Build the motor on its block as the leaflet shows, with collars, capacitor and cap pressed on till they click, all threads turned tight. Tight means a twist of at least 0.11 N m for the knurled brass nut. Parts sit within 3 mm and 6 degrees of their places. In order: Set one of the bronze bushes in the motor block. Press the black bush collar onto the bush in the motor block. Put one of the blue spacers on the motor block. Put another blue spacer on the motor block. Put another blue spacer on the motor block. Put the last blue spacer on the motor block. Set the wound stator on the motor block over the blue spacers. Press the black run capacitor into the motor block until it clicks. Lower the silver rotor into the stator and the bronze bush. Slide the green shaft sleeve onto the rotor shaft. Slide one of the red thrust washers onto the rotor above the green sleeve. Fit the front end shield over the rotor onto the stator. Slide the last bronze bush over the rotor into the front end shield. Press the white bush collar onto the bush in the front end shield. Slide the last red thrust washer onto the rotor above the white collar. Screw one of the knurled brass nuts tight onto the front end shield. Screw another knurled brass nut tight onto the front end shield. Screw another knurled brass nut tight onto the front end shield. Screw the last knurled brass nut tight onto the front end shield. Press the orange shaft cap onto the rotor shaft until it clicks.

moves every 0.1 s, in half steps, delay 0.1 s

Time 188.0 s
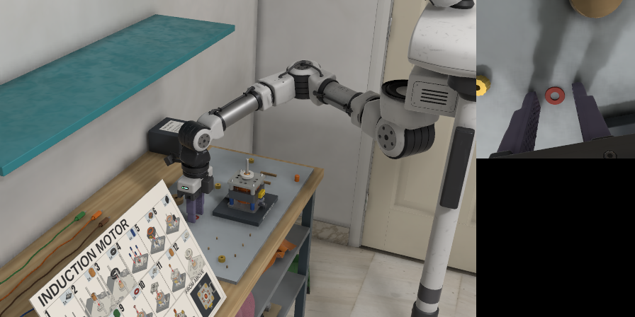C527 R479728604500600501539499592034e550650656

hold
hold
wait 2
R498502498498500500497
R498502498498500500506
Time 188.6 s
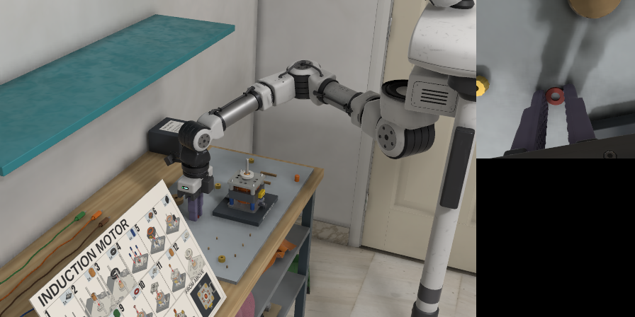C527 R479728604500600501539499592018e550650656

hold
hold
R500480500e502482500
R502454500e504468500
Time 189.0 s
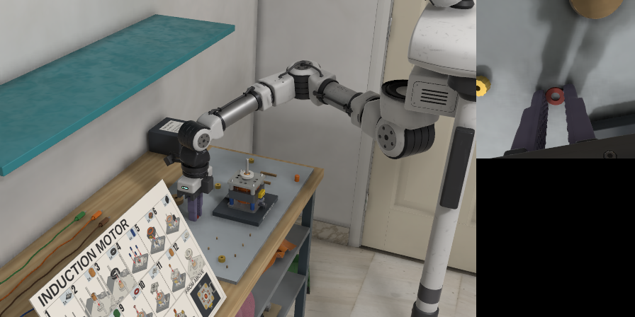C527 R479726604500600500539500592018e550649656

R508428504e512460504
R518416508e524456510
R532408516e542450518
R548408522e552450520
